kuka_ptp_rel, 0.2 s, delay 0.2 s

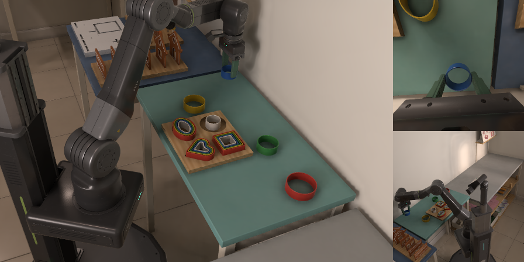R joints -63 44 55 0 81 29, 391 518 77, 0 0 -100, -57 82 0, 58. Torso joints 320. Base. Camera 480 -819 877, -11 76 -64, 98 18 4

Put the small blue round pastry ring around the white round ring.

PTP_REL {A1 2.21, A2 -5.22, A3 8.16, A4 0.09, A5 -3.17, A6 -2.25}
GRIP(47.8)
